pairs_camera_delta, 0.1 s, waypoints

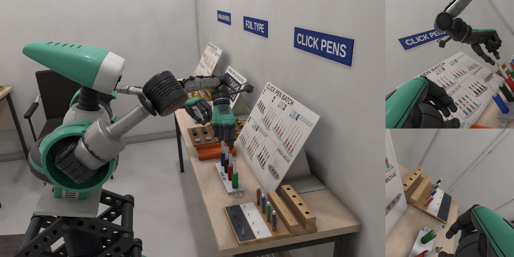R 126 55 1100, 8 94 32, 3 32 -95, 14, tips 15 27 125, 15 66 126, 6 45 68, -10 40 60, -21 39 55. L 49 -32 1343, 57 81 -13, -57 51 65, 8, tips 15 -35 125, 21 -58 125, 4 -59 126, -12 -59 122, -28 -61 110. Base. Camera 1446, -8 -91 -40

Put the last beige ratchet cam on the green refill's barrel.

R: position x=-1 y=-6 z=-26 rotation rx=-0.1 ry=+0.0 rz=+0.1 grip=+11 thumb thumb_x=+0 thumb_y=-7 thumb_z=+0 index index_x=-1 index_y=+8 index_z=+0 middle middle_x=+0 middle_y=+0 middle_z=+2 ring ring_x=+0 ring_y=+0 ring_z=+4 little little_x=+0 little_y=-1 little_z=+3 | L: position x=+0 y=+0 z=+0 rotation rx=+0.3 ry=-0.1 rz=+0.2 thumb thumb_x=+0 thumb_y=+0 thumb_z=+0 index index_x=+0 index_y=+1 index_z=+1 middle middle_x=+0 middle_y=+0 middle_z=+0 ring ring_x=+0 ring_y=+0 ring_z=+0 little little_x=+0 little_y=+0 little_z=+0 | base forward=+0 left=+0 turn_left=+0.0
